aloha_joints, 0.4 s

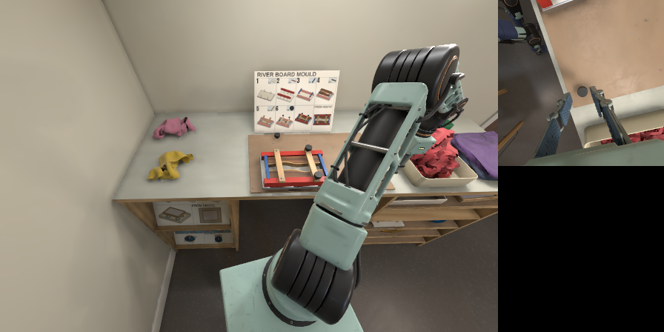R joints 45 50 -28 75 24 61 27, 315 -525 98, 0 1 -100, 97 -23 -1, 44. Torso joints 378. Base. Camera -6 116 669, 62 -15 -77, -24 -97 0
[0.782, 0.868, -0.494, 1.318, 0.426, 1.070, 0.464, 0.32, 0.378, 0.000, 0.000, 0.000]

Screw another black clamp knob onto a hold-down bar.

[0.817, 0.927, -0.456, 1.303, 0.432, 1.006, 0.367, 0.32, 0.378, 0.000, 0.000, 0.000]
